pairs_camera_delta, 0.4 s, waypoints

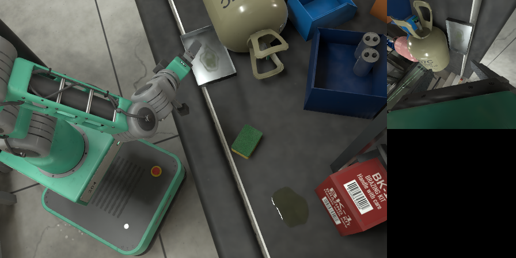R -29 -199 1014, 25 -54 81, -63 55 55, 110. Camera 1120, -12 -35 -93

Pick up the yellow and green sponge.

position x=+57 y=+80 z=+17 rotation rx=-24.7 ry=+35.9 rz=+2.3
